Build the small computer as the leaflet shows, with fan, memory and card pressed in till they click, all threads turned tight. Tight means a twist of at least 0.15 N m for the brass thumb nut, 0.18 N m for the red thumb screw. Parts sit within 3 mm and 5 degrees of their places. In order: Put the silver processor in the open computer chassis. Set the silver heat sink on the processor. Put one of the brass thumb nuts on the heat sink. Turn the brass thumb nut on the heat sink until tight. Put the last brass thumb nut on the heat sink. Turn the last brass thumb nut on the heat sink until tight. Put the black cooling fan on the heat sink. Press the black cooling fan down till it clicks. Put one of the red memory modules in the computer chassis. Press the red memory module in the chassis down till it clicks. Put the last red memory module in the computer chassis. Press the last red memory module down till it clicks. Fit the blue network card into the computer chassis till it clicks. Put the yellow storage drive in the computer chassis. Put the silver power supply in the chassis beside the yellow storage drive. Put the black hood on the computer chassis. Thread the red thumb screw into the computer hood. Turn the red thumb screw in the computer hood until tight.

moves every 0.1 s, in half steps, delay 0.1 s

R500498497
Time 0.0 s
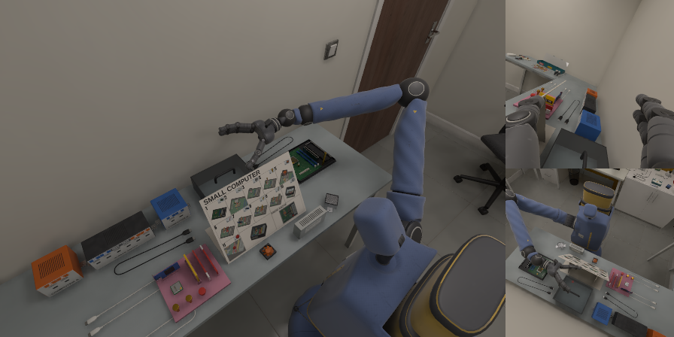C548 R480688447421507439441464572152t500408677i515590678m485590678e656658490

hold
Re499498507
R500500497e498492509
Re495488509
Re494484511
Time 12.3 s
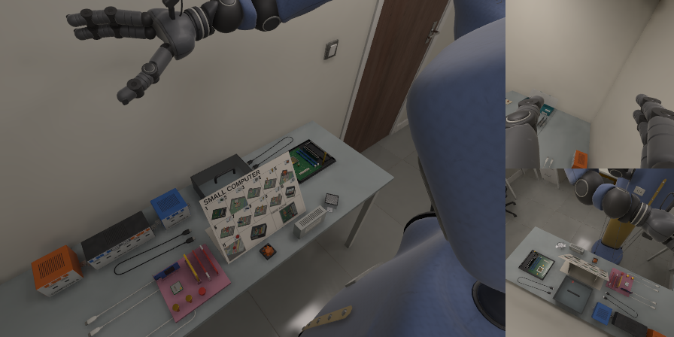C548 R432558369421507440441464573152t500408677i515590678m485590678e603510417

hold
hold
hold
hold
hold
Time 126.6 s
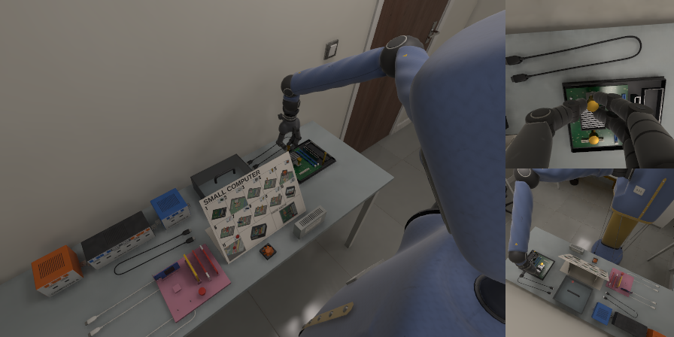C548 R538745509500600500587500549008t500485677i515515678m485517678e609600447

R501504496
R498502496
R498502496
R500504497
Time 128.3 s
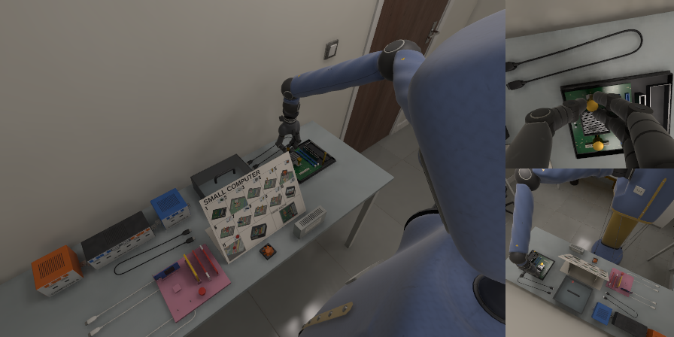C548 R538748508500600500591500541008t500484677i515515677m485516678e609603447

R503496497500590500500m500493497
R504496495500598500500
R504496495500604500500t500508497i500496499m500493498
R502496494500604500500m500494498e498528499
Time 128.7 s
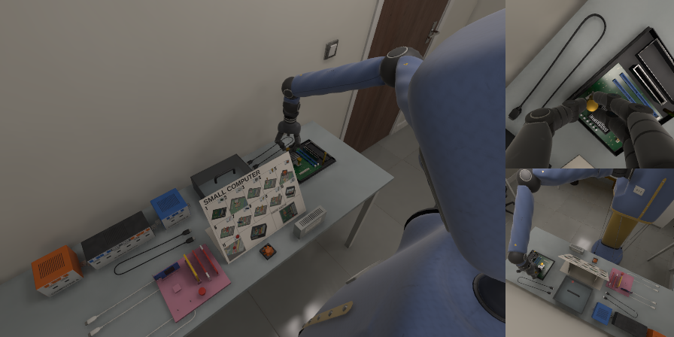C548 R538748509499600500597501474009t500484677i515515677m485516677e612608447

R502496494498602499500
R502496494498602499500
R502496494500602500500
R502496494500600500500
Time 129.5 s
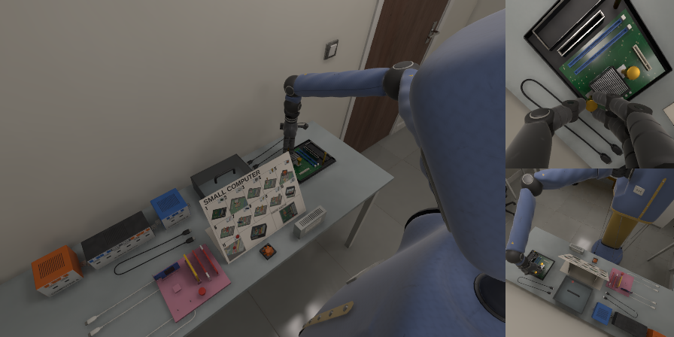C548 R539748510499600500479500402009t500483677i515514678m485515677e616618445

R502496491500598500500
R502496491500600500500
R499496492500600500500e495522496
R499496492500598500500
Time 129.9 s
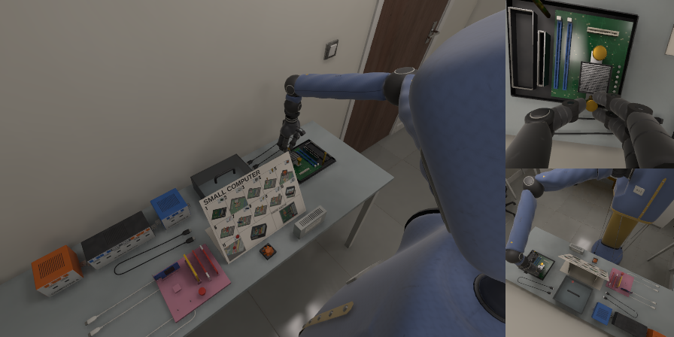C548 R539748509500600500419500442009t500483677i515514678m485515677e618623444

R499496492500598500500
R499496492500598500500
R499498489498600499500i500495498
R496498492499598502500e487522500
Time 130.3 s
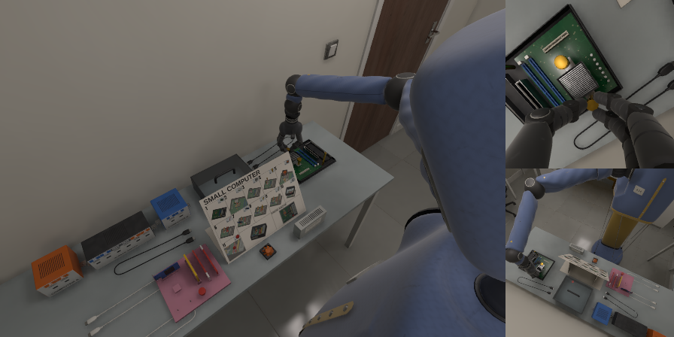C548 R540748509500600500400500503009t500484677i515516678m485515677e620627443

R495498493500598500500e488518498
R497498495500598500500e494520495
R497496495500598500500
R497496495500598500500
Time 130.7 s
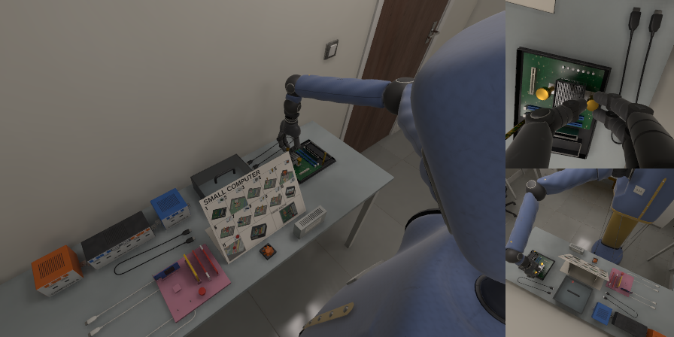C548 R539748508500600500435500576008t500484677i515516678m485515677e620630442

R498496496500598500500
R497496497502596501500
R497498497501594498500e491518495
R500498497501572498500
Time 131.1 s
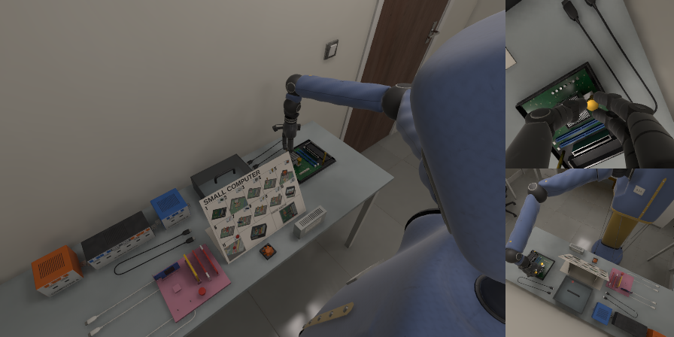C548 R538748508500600499504501600009t500485677i515516678m485516677e620635441

R500498497500548500500
R501498498502524501500
hold
hold
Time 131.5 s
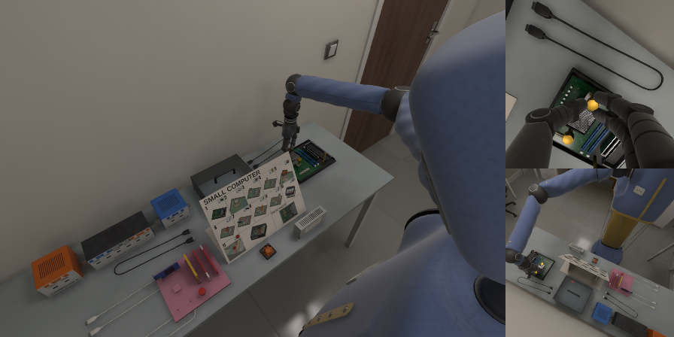C548 R538748508500600499541501591008t500485677i515516678m485516677e619637440

R503492497500496500500t500505498i500496498m500496499
R503486497500488500500t500502499i500498499m500499499
R503486497501470498500t500499500i500501500m500501500
R503488497501450498500t500498500i500502500m500502500
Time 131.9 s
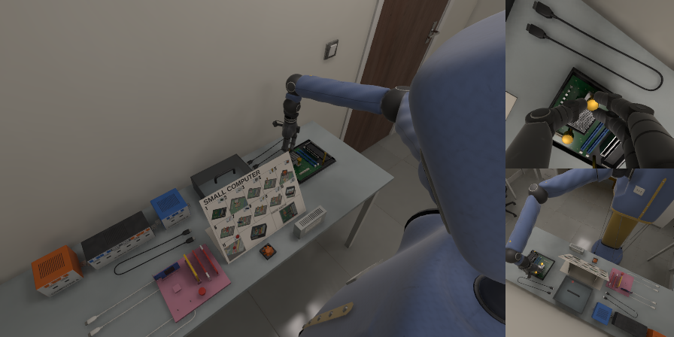C548 R538748508499600499539501592009t500484677i515516678m485516678e620636440

R503490497500428500500t500497500i500503500m500504500
R503494497500412500500t500496500i500504500m500505500e493484505
R501498498500404500500t500494500i500505500
R501498498499402502500i500502500
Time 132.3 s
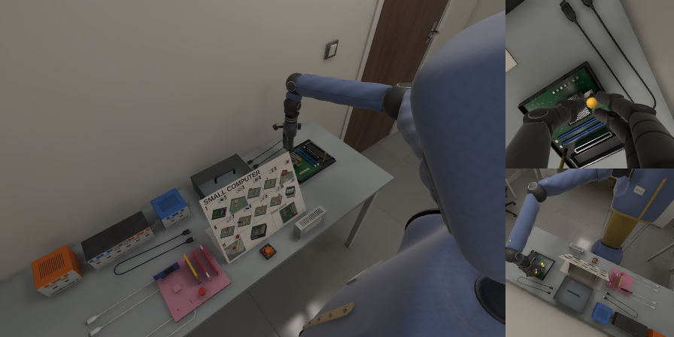C548 R539746508500600500488500599016t500481677i515520678m485519677e620633441

R501496498499402502500m500501501
R501496498500402500500e491484505
R501496498500402500500
R501494498500402500500
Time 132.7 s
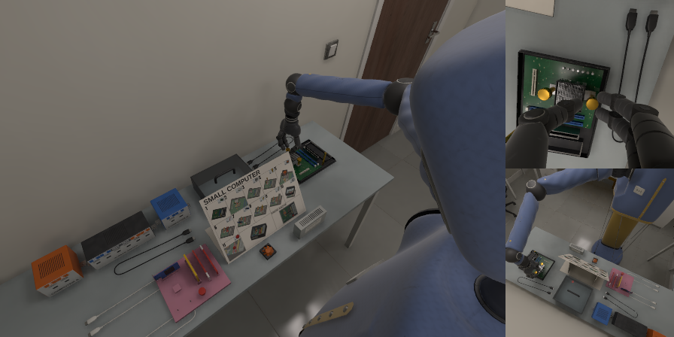C548 R539747508500600499424500565023t500476677i515522678m485522678e620630442

R500496500500404500500
R500496500500402500500e485484506
R498496499500402500500
R498494499502402501500
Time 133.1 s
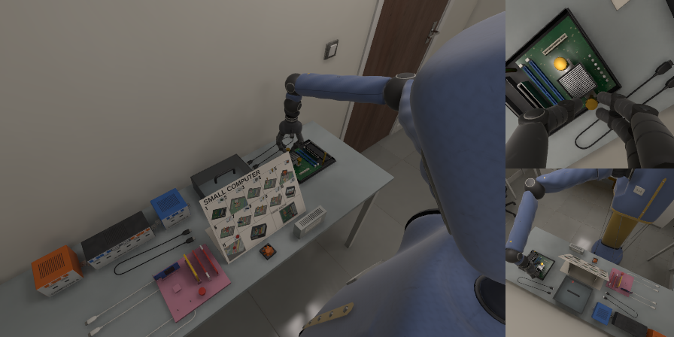C548 R539747508500600499400500496023t500476677i515522678m485522678e619626443

R498496499500402500500
R498494499500402500500e481484508
R498496499500402500500
R498496499500402500500
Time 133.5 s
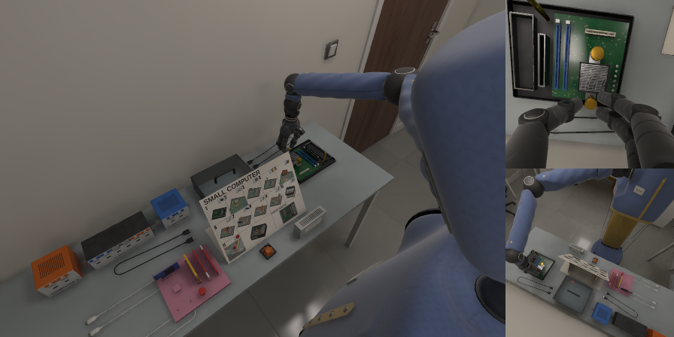C548 R539747509500600500429500429023t500476677i515522678m485522678e618621444

R498496496500402500500
R497496497500404500500e483482505
R497496497500404500500
R497494497500402500500
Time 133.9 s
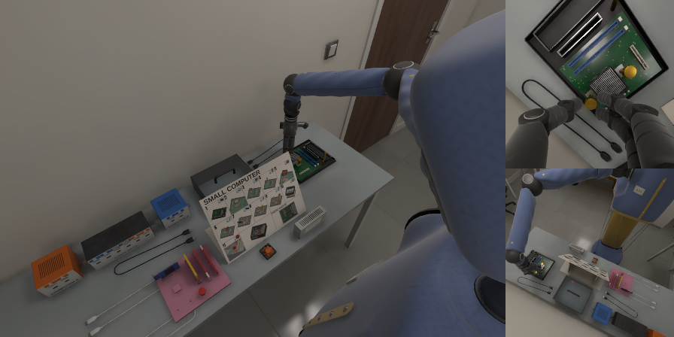C548 R539747509500600499496499400023t500476677i515522678m485522678e616617445

R498496496500402500500
R498496496500402500500e481482505
R498496496500400500500
R498494496500398500500
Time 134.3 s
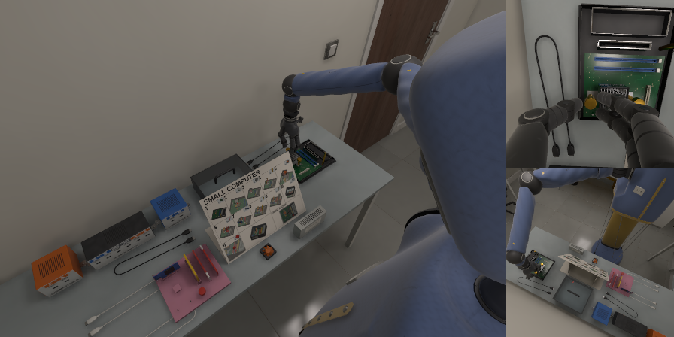C548 R538747509500600500565500424023t500476677i515522678m485522678e614612446

R499496494500398500500
R499496494499398502500e478478505
R499496494499398502500
R499494494500398500500
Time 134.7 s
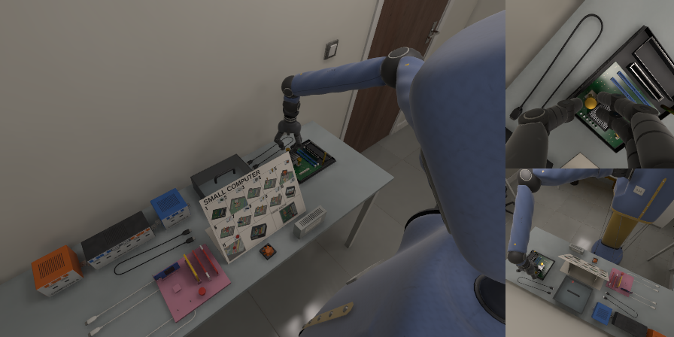C548 R538747508500600499598500481023t500476677i515522678m485522678e612607447

R502496494502398501500
R501496496502398501500
R504498495500414500500
R501498496500442500500
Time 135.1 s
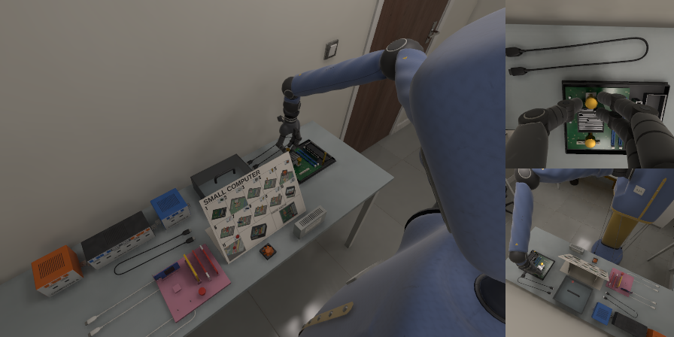C548 R538747508500600500577500564023t500476677i515522678m485522678e610601447

R500500497500470500500
R500498497500488500500
hold
hold
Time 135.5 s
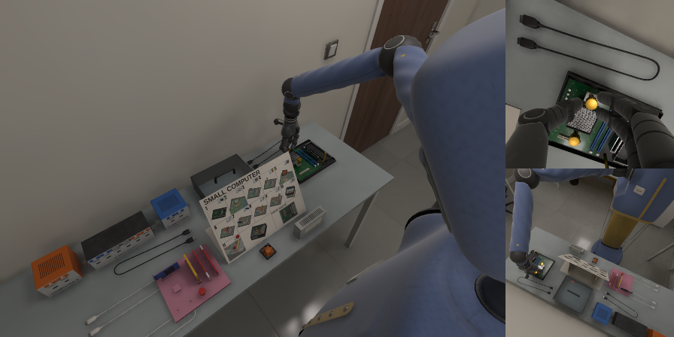C548 R538747508500600499555501583023t500476677i515522678m485522678e608599448

Rt500502500i500499500m500499500
R498496496501504498500t500506500i500495500m500494500
R498498496501510498500
R498498496501522498500t500506500i500495500m500494500
